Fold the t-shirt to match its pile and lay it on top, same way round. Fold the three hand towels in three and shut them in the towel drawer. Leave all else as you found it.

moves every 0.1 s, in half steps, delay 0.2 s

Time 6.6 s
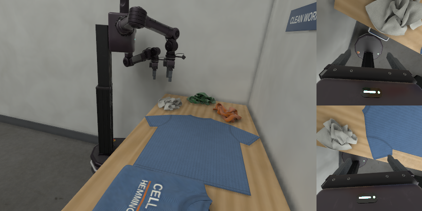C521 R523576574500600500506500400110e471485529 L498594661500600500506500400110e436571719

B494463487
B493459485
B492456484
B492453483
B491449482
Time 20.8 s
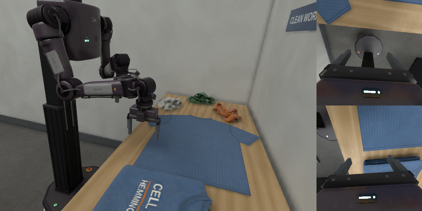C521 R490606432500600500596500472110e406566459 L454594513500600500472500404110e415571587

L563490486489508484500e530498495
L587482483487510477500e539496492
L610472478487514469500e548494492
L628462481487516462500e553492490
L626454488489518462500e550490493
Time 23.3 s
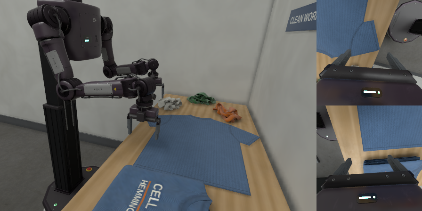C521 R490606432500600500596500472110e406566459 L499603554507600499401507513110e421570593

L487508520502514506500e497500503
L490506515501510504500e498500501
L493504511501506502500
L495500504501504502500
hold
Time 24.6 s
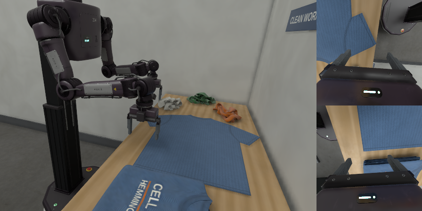C521 R490606432500600500596500472110e406566459 L495606561500600500404500529110e418570595

R498502501 L498504501
R498514501e506512498 L498514501e504516499
R498530501e505530496 L496528501e504532501
R498542501e506540498 L498542501e504542499
R498550501e505540503 L498550501e500544494
R498548501e503540503 L498548501e500542492
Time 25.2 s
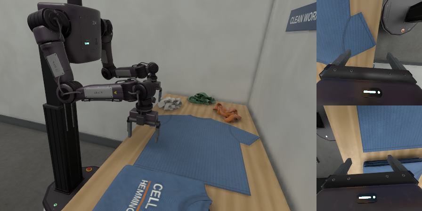C521 R490611432500600500596500472110e406570459 L495611561500600500404500528110e418573595

R498540499e504538501 L498540501e501540496
R498534501e504538501 L498536501e504540499
R498536501e504538501 L498538501e504540499
R498536501e506538498 L498536501e504540499
R498538501e506538498 L498538499e504540499
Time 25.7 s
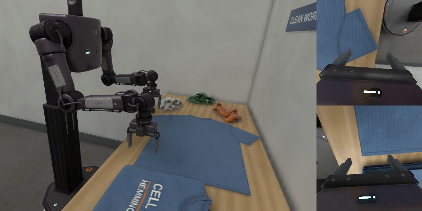C521 R490624432500600500596500472110e406581459 L495624561500600500404500528110e417585594

R498536501e504538499 L498536501e504540499
R498526501e505538496 L498526501e507538502
R498512501e505522496 L498512501e507524504
hold
hold
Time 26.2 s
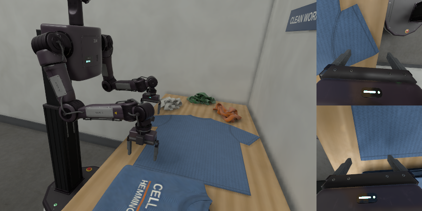C521 R490633432500600500596500472110e406592459 L495633561500600500404500528110e418596595

hold
hold
R498508499500500500460 L498508501500500500460
R498516499500500500460 L500516500500500500460
R496522501502500499460 L501522502500500500460
R496526501502500499460 L499526502499500498460
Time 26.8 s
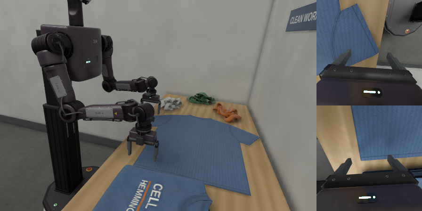C521 R490634432500600500596500472110e406593459 L495634561500600500404500528110e418597595

R496528501500500500460 L499528502499500498460
R498524501500500500463 L499524502500498500464
R498520501500500500500 L500518500
R500514500 L500514500
R498506501
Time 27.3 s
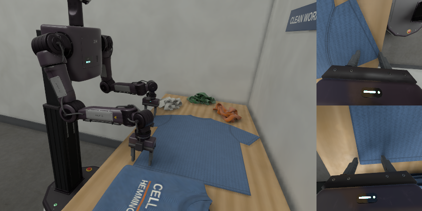C521 R490641432500600501596501472070e406594461 L496641561500600500404500528047e415598591

hold
hold
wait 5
R498500499
hold
hold
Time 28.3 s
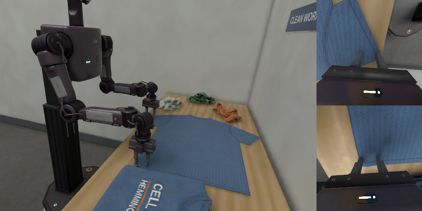C521 R490643432500600500596500472040e406594461 L496643561500600500404500528040e415598590

L498500501
hold
hold
R498502501 L498500501
L498502501
R498502501 L498504501
R498504501
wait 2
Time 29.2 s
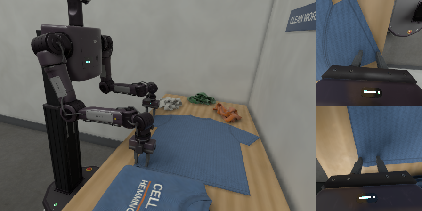C521 R490643432500600500596500472040e406594462 L496643561500600500404500528040e414598590

hold
L498504501
hold
hold
R498504501
L498502501
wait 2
R496504499500500500497 L498504501500500500497
L498504501500500500508
R498504501 L498502501
R498504501501500502508
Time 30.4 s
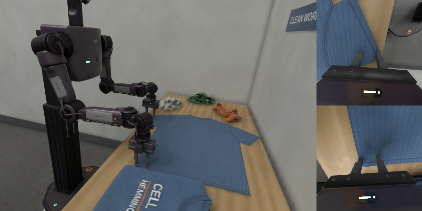C521 R490643432501600500596500472040e405594462 L496643561500600500404500528040e415598590

R496504501501500502497
L498504501500500500497
hold
R498506501500500500508
R498506501500500500497 L498502501500500500496
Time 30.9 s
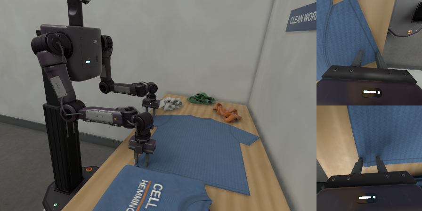C521 R490643432500600500596500472038e406594462 L496643561500600500404500528038e414598589

R496504501 L498502501500500500508
R496504501501500502500 L498504501500500500497
R496504501501500502497
hold
R496506501501500502497 L498504501502500499496
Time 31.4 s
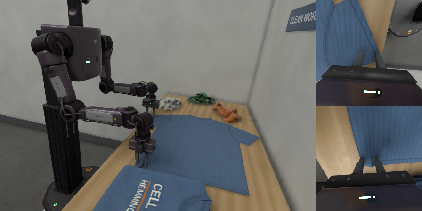C521 R490643432500600500596500472029e406594462 L496643561500600499404500528034e414598589

hold
R496504501500500500497 L498502501500500500497
hold
R496506501501500502497 L498504501500500500497
hold
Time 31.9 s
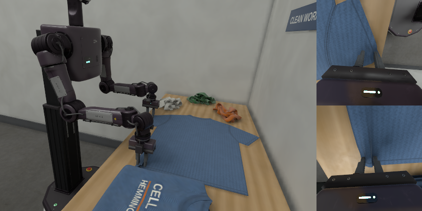C521 R490643432501600500596499472024e406594462 L496643561500600500404500528028e415598590

R496506501501500502497 L496504501500500500497
hold
R496504501500500500497 L498504501500500500497
hold
R496506501501500502497 L498502501500500500497
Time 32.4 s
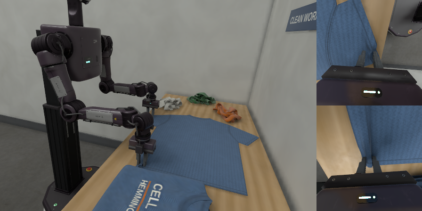C521 R490643432500600500596500472016e406594462 L496643561501600500404501528019e414598590

hold
R496506501501500502497 L498504501500500500497
hold
R496506501500500500497 L496504501501500502497
hold
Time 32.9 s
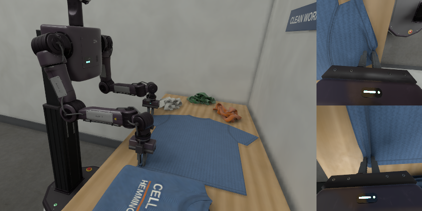C521 R490643432500600500596500472011e406594461 L496643561501600500404501528014e414598589

R496504501501500502497 L498504501500500500497
hold
R496506501 L496504501500500500497
hold
hold
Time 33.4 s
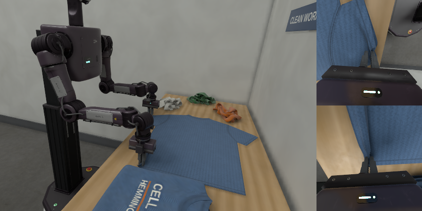C521 R490643432500600500596500472004e406594461 L496643561501600499404501528005e414598589

R496506501500500500508
hold
L496504501502500501508
hold
L498506501500500500500
hold
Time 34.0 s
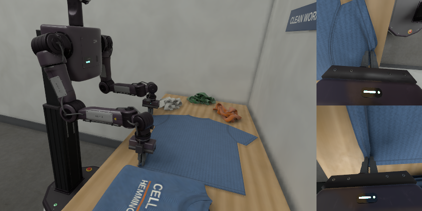C521 R490643432501600500596499472004e406594462 L496643561500600500404500528004e414598590

R496504501 L496504501
hold
R496506501
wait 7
R488496503501502502492 L490496503501500502492
R481488506 L483488505
R475484507500500500500 L475486507
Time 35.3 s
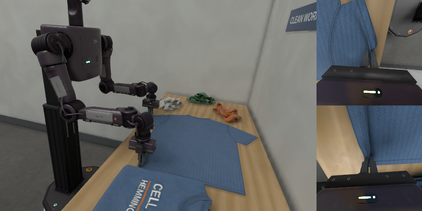C521 R490643432501600500596499472004e406594462 L496643561501600500404501528005e414598589

R469488509 L471488509
R467494510 L468492512
R467496510 L467496510
R467496510 L467498510
R465498510 L465498510
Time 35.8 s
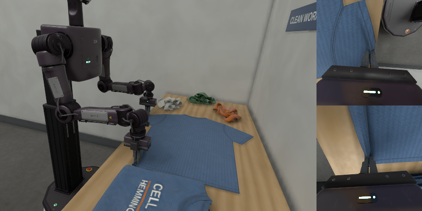C521 R484640434500600500596500472003e399596462 L490640563500600500404500528004e409597594

R464498511 L464498511
R462498511 L462498511
R462498511 L462498513
R462500511 L462500513
R460500512 L460500512e470488519
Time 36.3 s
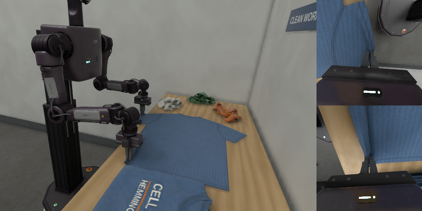C521 R474640437500600500596500472003e390598463 L480640566500600500404500528004e401595598

R458498512 L458498512
R456498513 L456498513
R456500513 L456500513
R454500514 L454500514
R454498514 L452500514
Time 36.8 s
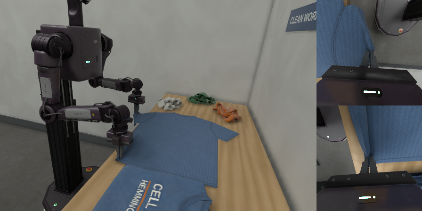C521 R463640440500600500596500472003e378598465 L469640569500600500404500528004e390592602

R456498513e459494504 L454500514
R458500512e461494503 L458498512
R465500510e468494505 L465498510
R473500508e476496505 L474500510
R485500505 L485500505
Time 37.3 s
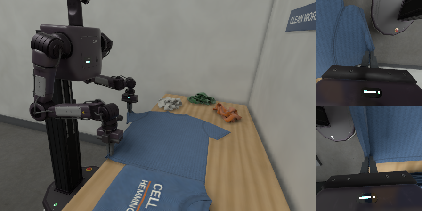C521 R451640444500600500596500472003e366597468 L457639573500600500404500528004e378585604

hold
hold
hold
hold
hold
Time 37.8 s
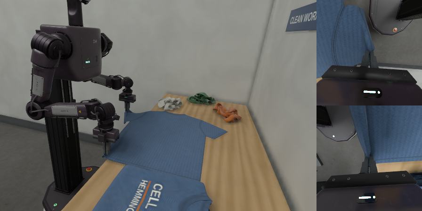C521 R448640445500600500596500472003e363597468 L454640574500600500404500528004e374583605

hold
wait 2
R500494500 L508488498499500498500
R502488499 L517476495499500496500
R504484499 L527468492498500494500
R506482498 L533464490498500492500
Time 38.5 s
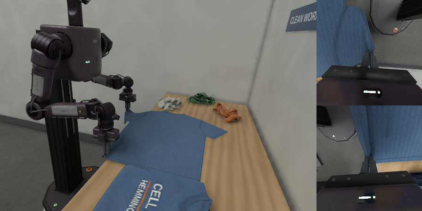C521 R448639445500600500596500472003e363597468 L455638573501600500404501528004e375584605

R505482496 L536460489498500492500e544512522
R507482496 L536460489498500494500e548512521
R510484497 L536462489498502494500
R510486497 L538464487498500492500
R509486495 L538466487498500492500
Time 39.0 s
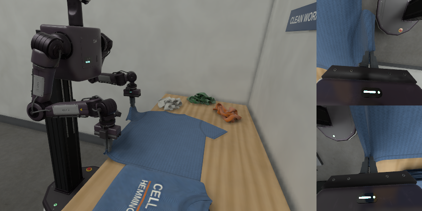C521 R450634444500600500596500472003e365597466 L465628571507600498404507528004e385586611

R511486495 L540464488498500492500
R513488496 L542464488497500490500
R515490495 L542462488497500488500
R517490495 L542462488497500488500
R519488494 L544464485497500490500
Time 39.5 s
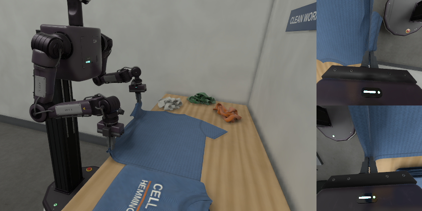C521 R454631443500600500596500472003e370597464 L477618567514599496405515528004e397590610

R519490494 L545468484497500490500
R519492492 L546472486497500488500
R519494492 L546478486497500488500e539510482
R517496495 L545486484497500490500
R517500495 L546494486499500498500
